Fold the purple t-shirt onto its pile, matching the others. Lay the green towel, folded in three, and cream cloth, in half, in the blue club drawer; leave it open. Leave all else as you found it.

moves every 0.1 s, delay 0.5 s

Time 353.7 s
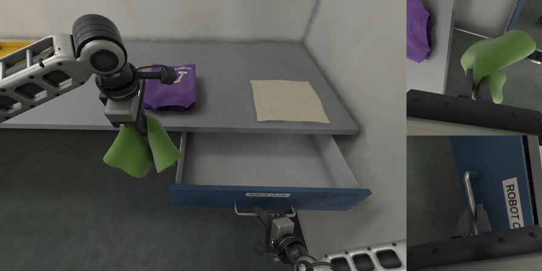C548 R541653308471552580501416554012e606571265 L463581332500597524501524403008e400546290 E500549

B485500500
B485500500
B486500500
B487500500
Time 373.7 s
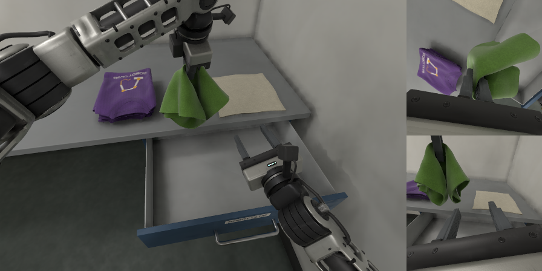C548 R527584330476510597593473526056e586593223 L489566363486594532536535413008e439535307 E500549

R489490498501498509500 L494489495494491496500e495485499
R490491498500498509500 L495491495494491497500e497486499
R493494499 L497494497496494498500
hold
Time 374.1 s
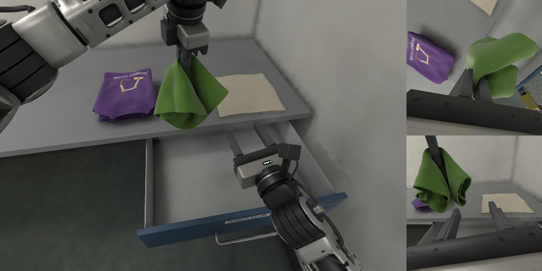C548 R522580329473505596595487527056e580595221 L486560358487597520548524416008e438528307 E500549

hold
hold
hold
hold
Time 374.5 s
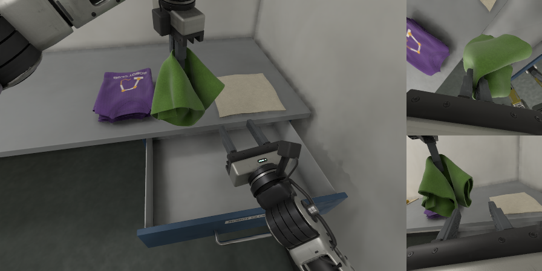C548 R517576328470501595595500530056e576596220 L484556356490599510560514421008e436522307 E500549

hold
hold
hold
hold
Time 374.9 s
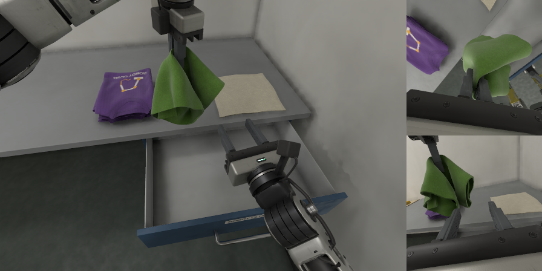C548 R517576328470501595595500530056e575597221 L484556356490599510560514421008e436522307 E500549

hold
hold
hold
hold
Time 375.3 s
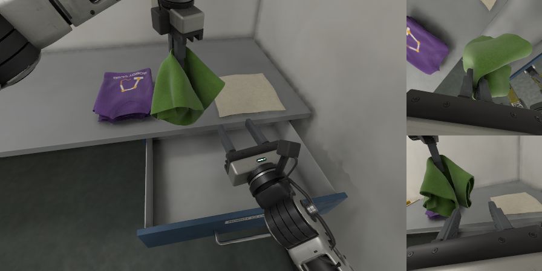C548 R517576328470501595595500530056e575597221 L484556356490599510560514421008e436522307 E500549

hold
hold
hold
hold
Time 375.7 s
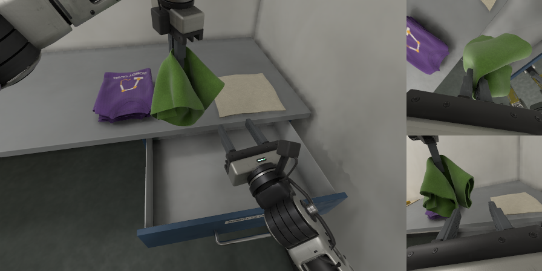C548 R517576328470501595595500530056e575597221 L484556356490599510560514421008e436522307 E500549

R495500502498495497500 L496505497e491500498
R489500503496490494500 L492510494e484499497
R487500503494488493500 L490512494e481497496
R488501503494488492500 L490512494e484496497
R488501503494488492500 L489512493e483500496
R488502503494487492500 L490512493
